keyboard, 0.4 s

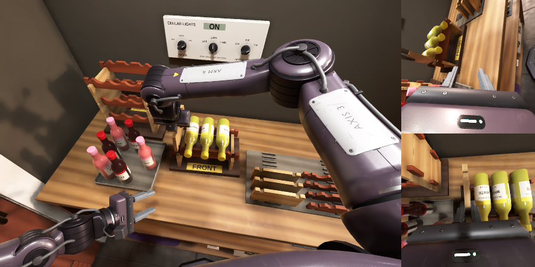R -84 517 474, 5 87 49, 99 0 -12, 11. L -160 601 213, 63 54 55, -1 72 -69, 47. Base. Head -12 50. Camera 724, 0 77 64, 100 0 0

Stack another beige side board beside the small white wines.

R> d1 f15 x11
